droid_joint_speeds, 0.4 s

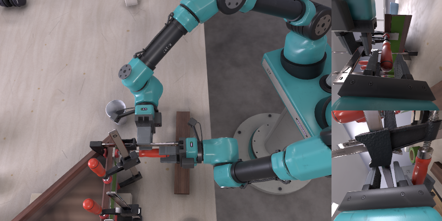R joints -14 53 66 88 53 150, 766 111 1102, 31 95 1, 0 1 -100, 34. L joints 4 40 112 156 58 -107, 720 131 1028, 95 -30 0, 4 16 -99, 40. Camera 758 446 1923, -9 -45 -89, -95 30 -6

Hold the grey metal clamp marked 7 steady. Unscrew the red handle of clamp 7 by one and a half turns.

[-0.01, 0.00, -0.01, 0.00, 0.00, 0.00, 1.00, 0.00, 0.01, 0.00, 0.00, 0.02, 0.00, 1.00]
